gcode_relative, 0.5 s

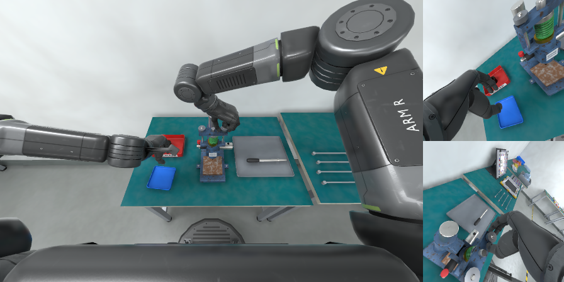R 429 -46 1054, 0 0 -100, 14 -99 0, 23, tips 13 28 124, 24 66 126, 7 66 125, -10 43 56, -22 42 51. L 358 186 971, 0 0 -100, -100 0 0, 32, tips 15 -23 124, 24 -70 125, 7 -70 125, -10 -40 66, -21 -39 59. Base. Head 0 52. Camera 70 2 1443, 61 0 -79, 0 -100 0

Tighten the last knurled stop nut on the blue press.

T1 G91 G1 X-0.7 Y-0.7 Z0.3 A0.1 B0.2 C57.8 S31.3
T1 M100 (thumb) 0.9 -3.9 0.0
T1 M100 (index) -0.9 2.7 0.1
T1 M100 (middle) -0.5 5.3 0.3
T1 M100 (ring) 0.2 -2.4 7.7
T1 M100 (little) 0.2 -2.1 5.1
T2 G91 G1 X-0.2 Y-0.4 Z0.1 A0.0 B0.0 C0.0 S32.1
